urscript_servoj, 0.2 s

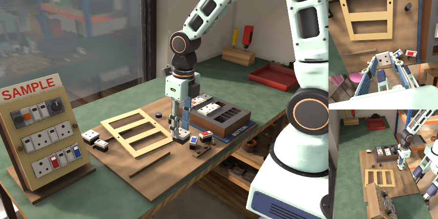R joints 3 14 1 130 0 36 3, 386 -12 109, 1 0 -100, -9 -100 0, 43. Torso joints 385. Base. Camera -5 668 611, 48 -73 -49, -83 -56 2
servoj([0.0517, 0.2406, 0.0176, 2.2670, -0.0054, 0.6250, 0.0569])
rq_move(176)
set_torso([0.385])
set_base([0.000, 0.000, 0.0000])

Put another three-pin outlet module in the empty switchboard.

servoj([0.0890, 0.1962, -0.0232, 2.2316, 0.0145, 0.7137, 0.1001])
rq_move(190)
